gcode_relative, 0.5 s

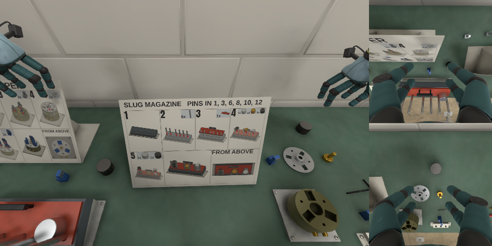R 516 -494 214, 0 0 -100, 1 -100 0, 62, tips 18 -39 131, 19 39 131, -19 39 131, -19 -39 131. L 474 409 290, 1 0 -100, 0 -100 0, 64, tips 18 40 131, 19 -40 131, -19 -40 131, -19 40 131. Base. Head 0 50. Camera 134 -3 552, 64 0 -77, 0 -100 0

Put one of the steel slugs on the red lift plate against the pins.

T1 G91 G1 X-0.9 Y1.0 Z0.4 A0.0 B0.0 C0.0 S61.5
T2 G91 G1 X-0.7 Y1.1 Z-0.1 A0.0 B0.0 C0.0 S63.9
M100 (base) 23.2 -26.6 0.0
